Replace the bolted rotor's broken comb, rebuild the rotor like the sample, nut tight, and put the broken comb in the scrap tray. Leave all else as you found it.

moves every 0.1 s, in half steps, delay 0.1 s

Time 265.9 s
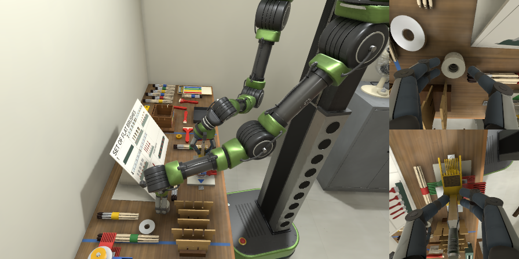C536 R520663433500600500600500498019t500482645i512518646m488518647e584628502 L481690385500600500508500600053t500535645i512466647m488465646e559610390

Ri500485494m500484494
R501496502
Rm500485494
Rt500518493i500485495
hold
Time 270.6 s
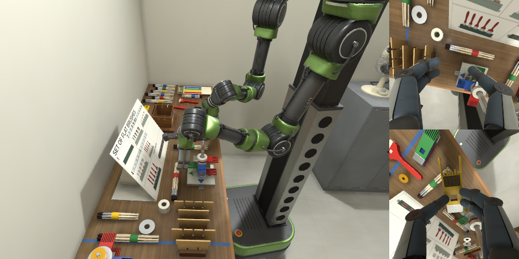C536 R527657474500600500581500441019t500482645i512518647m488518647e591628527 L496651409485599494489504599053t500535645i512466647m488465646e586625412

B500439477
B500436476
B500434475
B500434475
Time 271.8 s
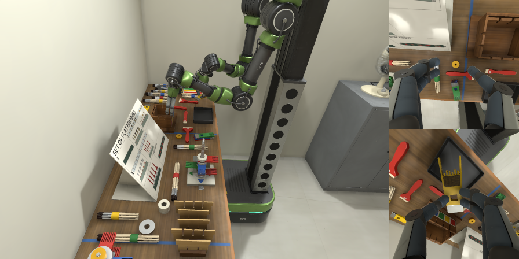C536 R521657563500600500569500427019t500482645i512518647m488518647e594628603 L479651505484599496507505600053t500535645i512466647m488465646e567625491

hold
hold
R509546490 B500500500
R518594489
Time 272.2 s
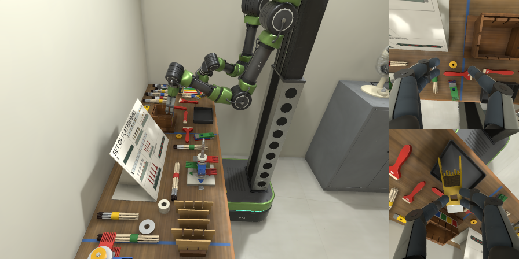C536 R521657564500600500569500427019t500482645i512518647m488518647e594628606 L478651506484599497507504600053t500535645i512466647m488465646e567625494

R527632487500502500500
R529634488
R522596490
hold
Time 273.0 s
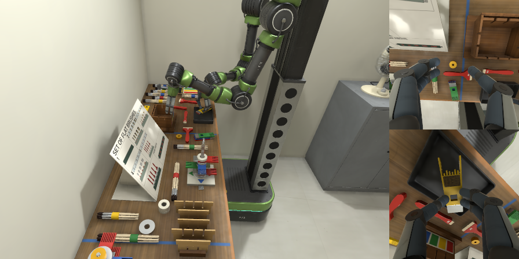C536 R526682561500600500568500427019t500482645i512518647m488518647e598628610 L478651507484599497507504600053t500535645i512466647m488465646e567625495

R497518503498498499500
R495540503
R495552503500498500500
R498548501
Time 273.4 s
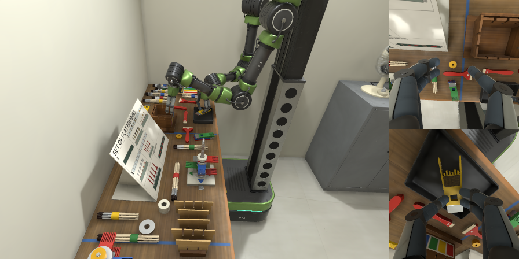C536 R525686561500600500568500427019t500482645i512518647m488518647e598628610 L478651507484599497507504600053t500535645i512466647m488465646e567625495

R500538500
R502528501i500488495
R502516501t500508496i500493497m500493497
Rt500497499i500503499m500503499
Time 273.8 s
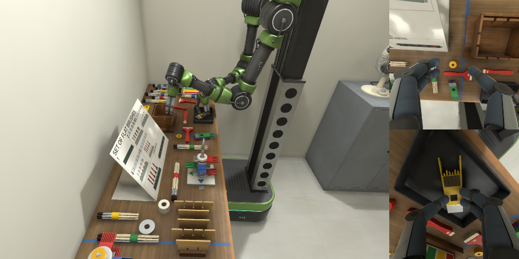C536 R525693561500600500569500427019t500482645i512518647m488518647e598628610 L478651507484599497507504600053t500535645i512466647m488465646e567625495

Rt500489501i500510500m500510500
R502500501t500487501i500512500m500512500
Ri500509501m500509501
Rt500496500
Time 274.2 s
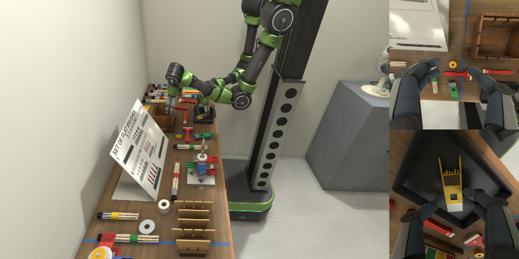C536 R525693561500600500569500427038t500472645i512527646m488527646e597628610 L478651507484599497507504600053t500535645i512466647m488465646e567625495

Ri500501500m500501500
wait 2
R502486501
R502472501
R502450501
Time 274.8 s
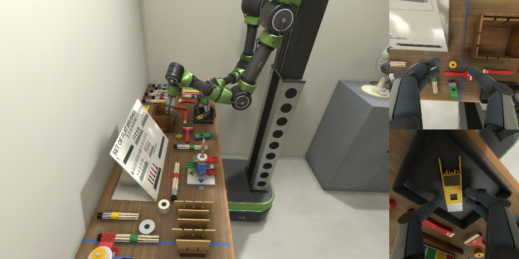C536 R525692561500600500569500427042t500470645i512529646m488529647e598628610 L478651507484599497507504600053t500535645i512466647m488465646e567625495

R499438502
R487438509498502501500
R468450516493502502500
R435468529489502503500
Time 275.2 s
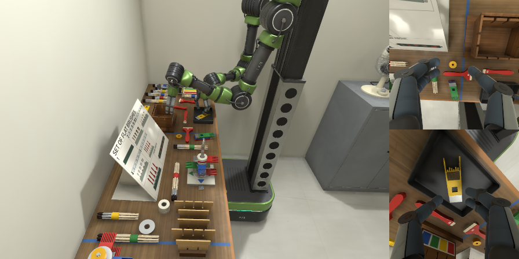C536 R524683562499600499568500427042t500470645i512529646m488529647e598628610 L478651507484599497507504600053t500535645i512466647m488465646e567625495

R403482538484502504500
R375494549482502505500
R359500554481500507500
R348504557481500509500
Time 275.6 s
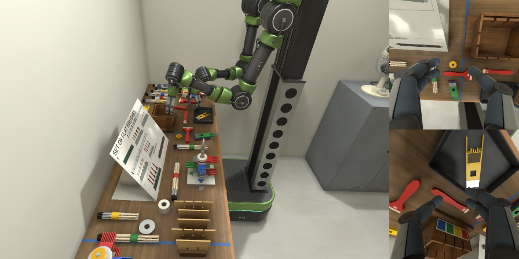C536 R507680568498599490568494427042t500470645i512529646m488529647e595628606 L478651507484599497507504600053t500535645i512466647m488465646e567625495

R343506558479500508500
R340506555478500510500
R339508551478498510500
R339510542478498510500
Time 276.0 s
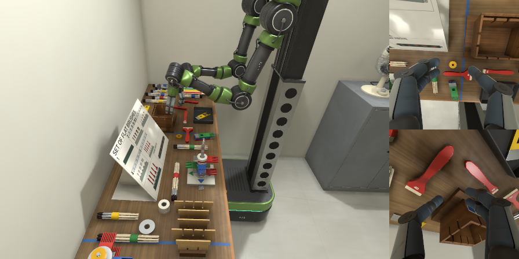C536 R480681577494597477568487428042t500470645i512529646m488529647e580627602 L478651507484599497507504600053t500535645i512466647m488465646e567625495

R342512535478500510500
R346514528478500510500
R354514522478502510500
R368514517481500509500
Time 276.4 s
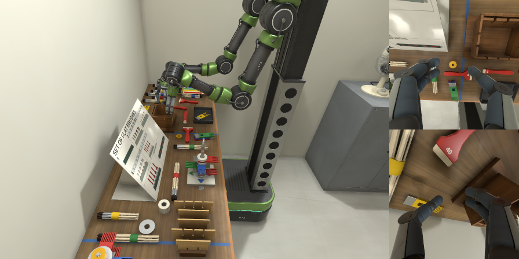C536 R453684583490593465570481431042t500470645i512529646m488529647e559622601 L478651507484599497507504600053t500535645i512466647m488465646e567625495

R386512512483500509500
R427506508
R463502504
hold
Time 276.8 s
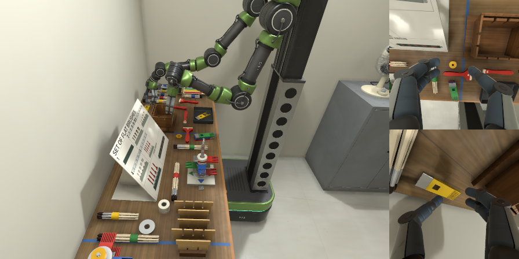C536 R434686585486589456570478433042t500470645i512529646m488529647e539611602 L478651507484599497507504600053t500535645i512466647m488465646e567625495

hold
hold
hold
R502498499
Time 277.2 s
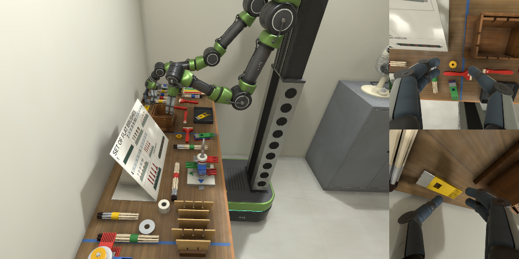C536 R434686585486589456570478432042t500470645i512529646m488529647e538610603 L478651507484599497507504600053t500535645i512466647m488465646e567625495

R502500499
R504514499
R506530502
R506538502
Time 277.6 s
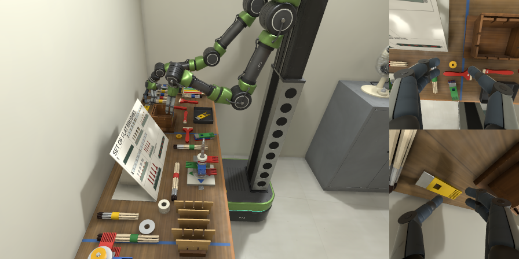C536 R434687585486589456570478432042t500470645i512529646m488529647e538610602 L478651507484599497507504600053t500535645i512466647m488465646e567625495

R504536501
R502526501
R502518501
R502510501
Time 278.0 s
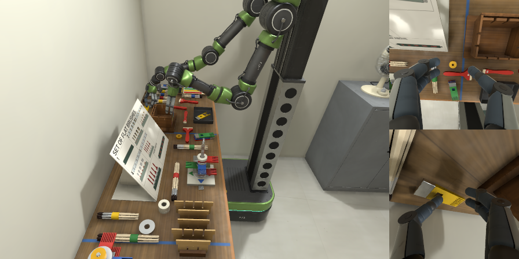C536 R434693585486589456570478432042t500470645i512529646m488529647e535608602 L478651507484599497507504600053t500535645i512466647m488465646e567625495

R502504501
hold
R504500501t500499501
R505500504
R508500509
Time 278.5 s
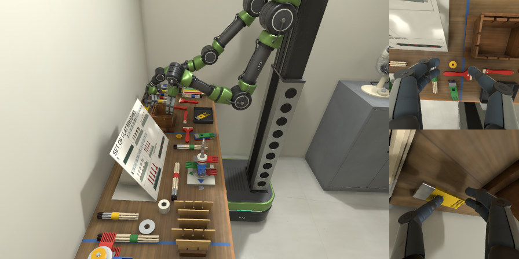C536 R434694585486589456570478432042t500471645i512529646m488529647e534607602 L478651507484599497507504600053t500535645i512466647m488465646e567625495

R515498513
R526500518
R541500516
R553500511t500499500
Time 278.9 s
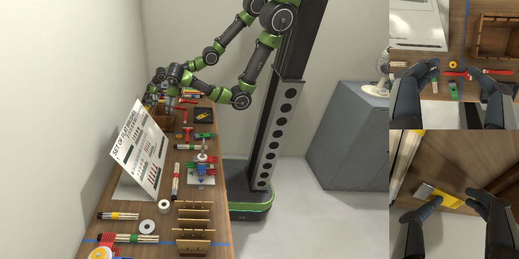C536 R436694586486589457571478432042t500470646i512529646m488529647e537609603 L478651507484599497507504600053t500535645i512466647m488465646e567625495

R553500503
R546498499498500499500
R530490498
R515480500
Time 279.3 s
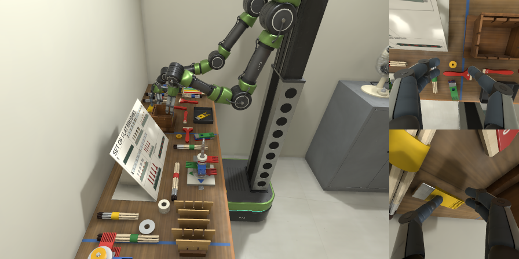C536 R444694588485589456570478432043t500469646i512529646m488529647e547616604 L478651507484599497507504600053t500535645i512466647m488465646e567625495

R506464500
R502452501
R502460501
Rt500501500
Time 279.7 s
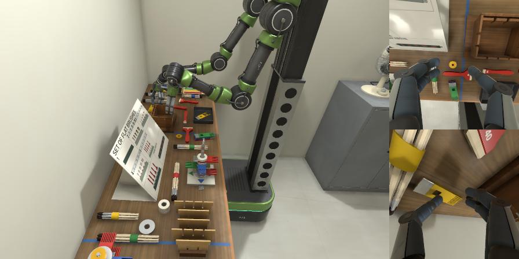C536 R445690588486589456570478432043t500469646i512529646m488529647e551618604 L478651507484599497507504600053t500535645i512466647m488465646e567625495

hold
hold
hold
hold
Rt500499500
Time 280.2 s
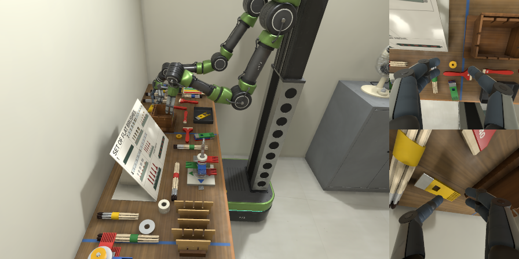C536 R445687588486589456570478433042t500470646i512529646m488529647e551618604 L478651507484599497507504600053t500535645i512466647m488465646e567625495

Rt500493502i500506502m500507502
Rt500479504i500520504m500521504
Rt500465502i500531502m500533502
Rt500465498i500538498m500534499
Rt500475496m500525496
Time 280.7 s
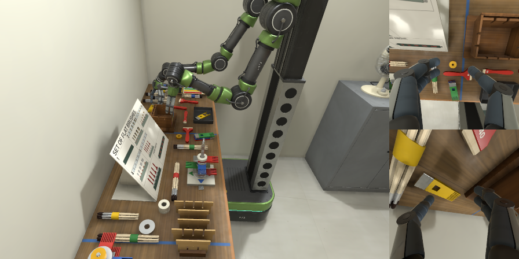C536 R445687588486589456570478433091t500445650i512552650m488553650e551618604 L478651507484599497507504600053t500535645i512466647m488465646e567625495

Rt500486497i500516497m500515497
hold
hold
R491490503516478496500t500504500i500496500m500496500
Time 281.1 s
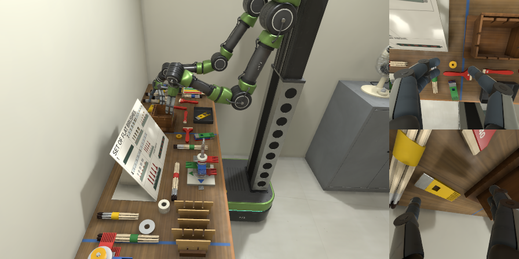C536 R445687588486589456570478433126t500425646i512573647m488573647e551618604 L478651507484599497507504600053t500535645i512466647m488465646e567625495

R481484507532454491500t500512500i500488500m500488500
R472480509548432491500
R472484510556422496500t500510499i500490499m500490499
R478494510557420504500t500510499i500490499m500490499
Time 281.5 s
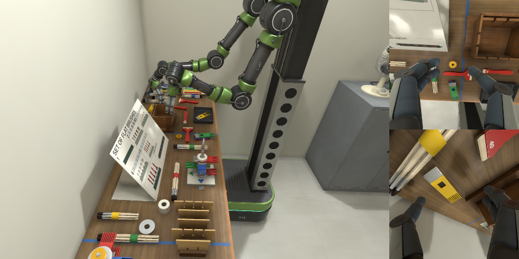C536 R442685589499596471586486450110t500436646i512562647m488562647e544614603 L478651507484599497507504600053t500535645i512466647m488465646e567625495

R486502511551426511500t500511500i500489500m500489500
R496504507535448510500t500511500i500488500m500488500
Rt500512500i500488498m500488498
R501500502t500511496i500488494m500488494
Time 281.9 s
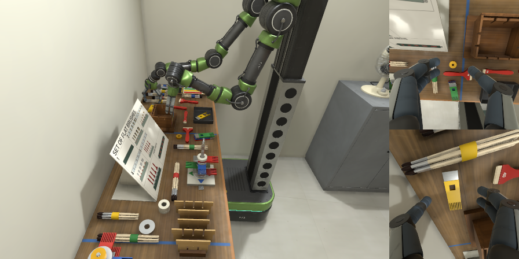C536 R440686591501600499599499485084t500448646i512549647m488549647e541612600 L478651507484599497507504600053t500535645i512466647m488465646e567625495

R501500502502498501500t500511491i500487488m500488488
Rt500513484i500487486m500488486
Rt500511489i500493492m500493492
Rt500507498i500497499m500496499
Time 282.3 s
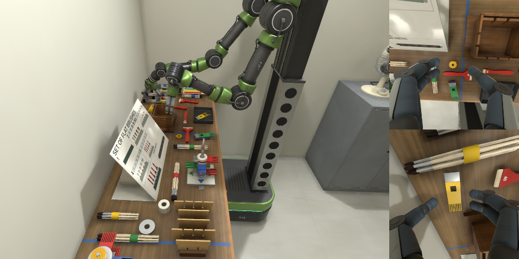C536 R439686592500600500599500487052t500464635i512532634m488533634e541612600 L478651507484599497507504600053t500535645i512466647m488465646e567625495

Rt500502497i500499498m500498498
Rt500504498i500498499m500497499
Rt500512493i500491496m500492496
Rt500500499i500500499m500500499
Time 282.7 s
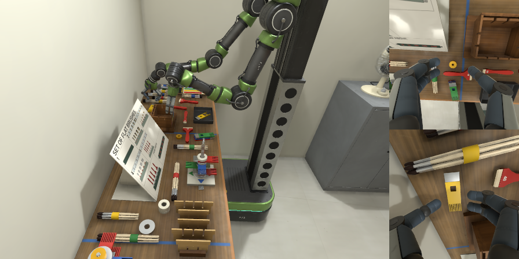C536 R440686592500600500599500487043t500470631i512530632m488529632e541612600 L478651507484599497507504600053t500535645i512466647m488465646e567625495

R502502501t500497500
R502514501i500504500
R500528500t500497500m500502500
R500538500
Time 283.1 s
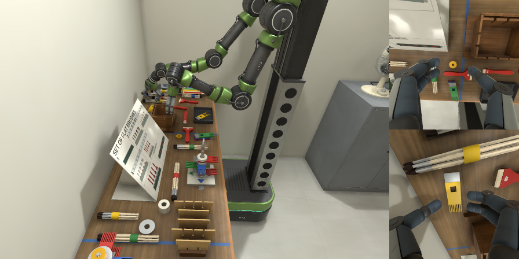C536 R440687592501600500599500487043t500470630i512530631m488529631e541612600 L478651507484599497507504600053t500535645i512466647m488465646e567625495

R500542500
R502542499499500502500
R502542499
R504534499
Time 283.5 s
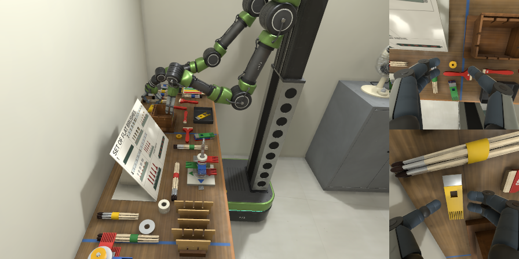C536 R439695592500600500599500487044t500469629i512530631m488530631e538610599 L478651507484599497507504600053t500535645i512466647m488465646e567625495

R502524501
R502514501
R502508501
hold
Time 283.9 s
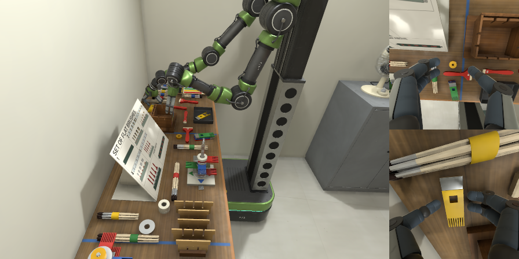C536 R439699591500600500599500487044t500469629i512530631m488530631e536608599 L478651507484599497507504600053t500535645i512466647m488465646e567625495

hold
hold
Rt500505500i500495500m500495500
Rt500509500i500491500m500492500
Rt500506498i500496499m500495499
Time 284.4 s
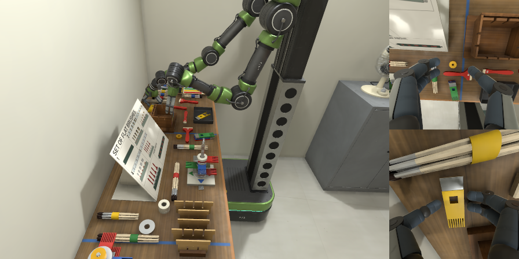C536 R439699591500600500599500487040t500471629i512528631m488528631e535608599 L478651507484599497507504600053t500535645i512466647m488465646e567625495

Rt500503500i500497500m500497500
Rt500505500i500495500m500495500
Rt500504501i500495500
Ri500495500m500499500
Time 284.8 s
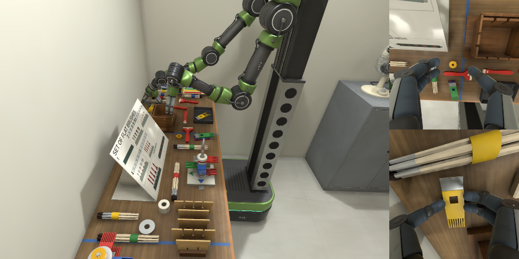C536 R439699591500600500599500487028t500477629i512522631m488523631e535608599 L478651507484599497507504600053t500535645i512466647m488465646e567625495

Rt500502499i500498499m500498499
R504500501t500504498i500496498m500496498
R504498501t500504498m500495498
Rt500505498i500495498
R504496501
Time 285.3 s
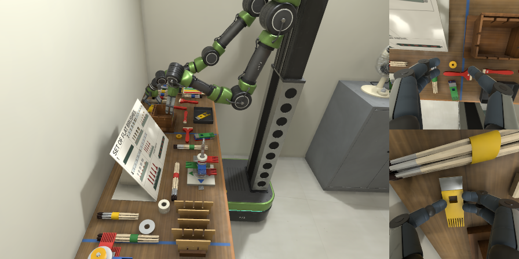C536 R439699591500600500599500487025t500479629i512521631m488521631e535608599 L478651507484599497507504600053t500535645i512466647m488465646e567625495

R502494501t500506497m500494498
R502492501t500507497i500494498
hold
R502492501t500508496i500494497m500493497
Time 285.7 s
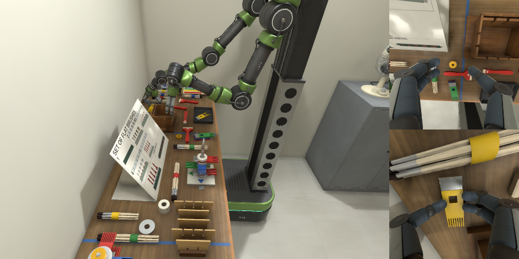C536 R439699592500600500599500487025t500479629i512521631m488521631e536608599 L478651507484599497507504600053t500535645i512466647m488465646e567625495

Rt500509496i500493497
R504494501m500492497
Rt500510495i500492496
Rm500491496
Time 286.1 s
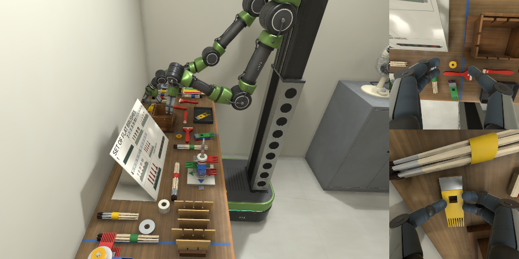C536 R439698592500600500599500487025t500479629i512521631m488521631e536608599 L478651507484599497507504600053t500535645i512466647m488465646e567625495

R502496499
hold
hold
R502496501
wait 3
R504496501
hold
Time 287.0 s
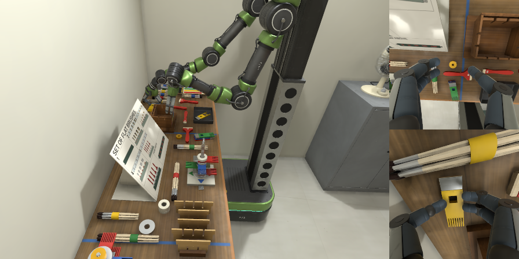C536 R439698591500600500599500487025t500479629i512521631m488521631e536608599 L478651507484599497507504600053t500535645i512466647m488465646e567625495

hold
R502496501
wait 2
R502492501
R502486501
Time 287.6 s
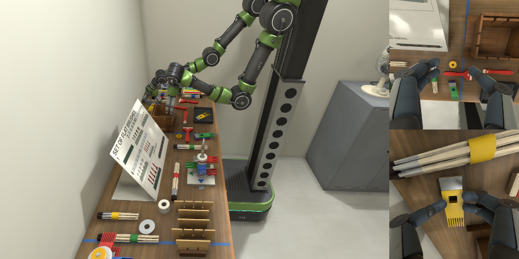C536 R439698592500600500599500487025t500479629i512521631m488521631e537609599 L478651507484599497507504600053t500535645i512466647m488465646e567625495

R502478501
R504470499500504500500
R513456498499524496500
R527448493498550491500
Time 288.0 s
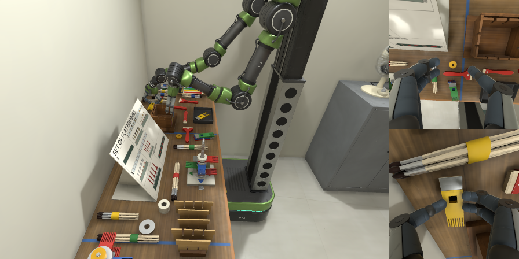C536 R439694591500600500599500485025t500479629i512521631m488521631e538610599 L478651507484599497507504600053t500535645i512466647m488465646e567625495

R542448493497576489500
R551454496495592488500
R560466503493604488500
R566476509489610486500
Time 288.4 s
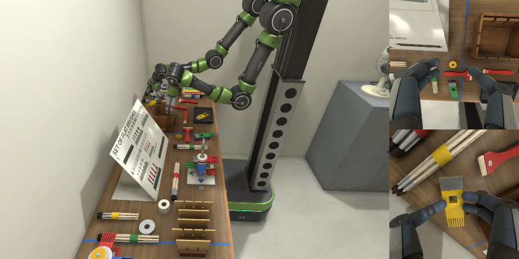C536 R446686591506600496583493445025t500479629i512521631m488521631e542612597 L478651507484599497507504600053t500535645i512466647m488465646e567625495

R569484514487614488500
R572490519484616489500
R575494522481618492500
R577496523480618496500
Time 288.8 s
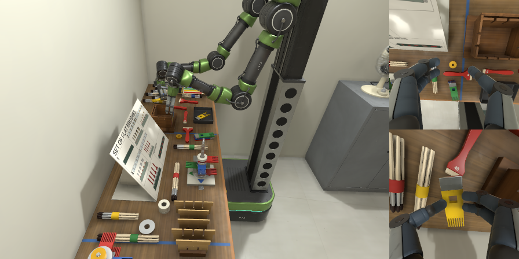C536 R458684592505598483531483407025t500479629i512521631m488521631e545614598 L478651507484599497507504600053t500535645i512466647m488465646e567625495

R579496523479618500500
R579498521479618502500
R579498521479618506500
R580500519481618509500
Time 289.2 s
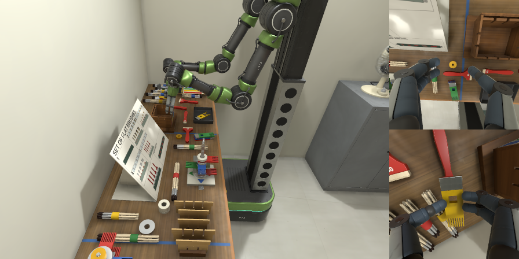C536 R470683596488595473465470411025t500479629i512521631m488521631e555620602 L478651507484599497507504600053t500535645i512466647m488465646e567625495

R580498519484618512500
R580498517485618514500
R580498517490618514500
R580498517493618510500
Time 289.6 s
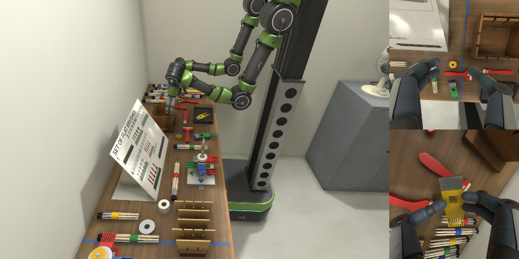C536 R483683599463591481420459457025t500479629i512521631m488521631e573626605 L478651507484599497507504600053t500535645i512466647m488465646e567625495

R578498517494618505500
R578496517494616500500
R576498518493614494500
R575498520491612487500
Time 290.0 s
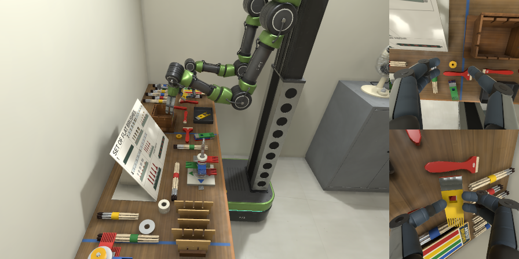C536 R495683602456590507412456519025t500479629i512521631m488521631e589628606 L478651507484599497507504600053t500535645i512466647m488465646e567625495

R576498525487608481500
R576498526481604478500
R575498528475598478500
R574498530471594477500
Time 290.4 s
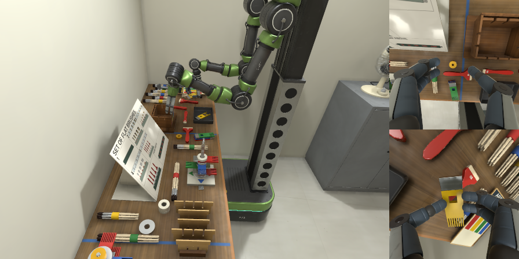C536 R508683607476595522438468571025t500479629i512521631m488521631e597628606 L478651507484599497507504600053t500535645i512466647m488465646e567625495

R572498532468590480500
R570496531465584484500
R563496527468576488500
R555496525471564492500
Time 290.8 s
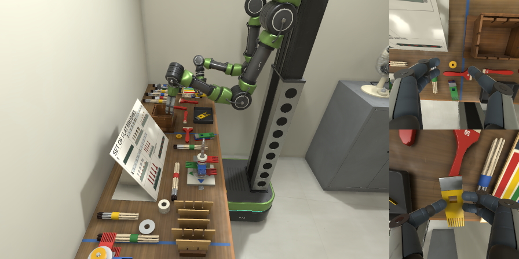C536 R521683612496599510481489598025t500479629i512521631m488521631e603628604 L478651507484599497507504600053t500535645i512466647m488465646e567625495

R537496515480542496500
R519498508490522499500
R506498502498508499500
hold
